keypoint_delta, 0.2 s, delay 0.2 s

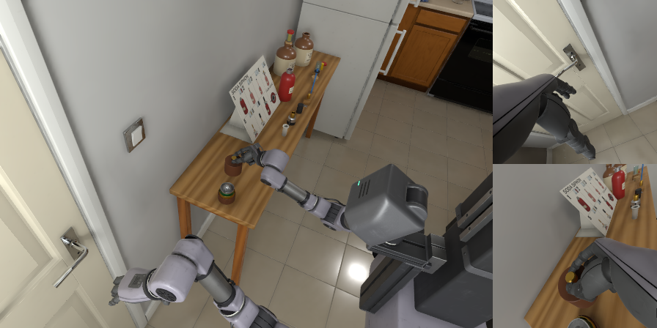R 39 948 939, -83 56 4, 18 20 96, 7, tips 14 31 124, 22 61 125, 5 45 62, -12 43 56, -28 40 51. L -182 831 326, 0 100 0, 95 0 -32, 96, tips 15 12 123, 26 -105 124, 5 -106 125, -16 -106 122, -40 -102 103. Base. Camera 1892, 7 72 69, 100 -9 0

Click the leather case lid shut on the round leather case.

R483484440503501478496499466t504518494i498482493m500500500r500499500l500500500 L500500500
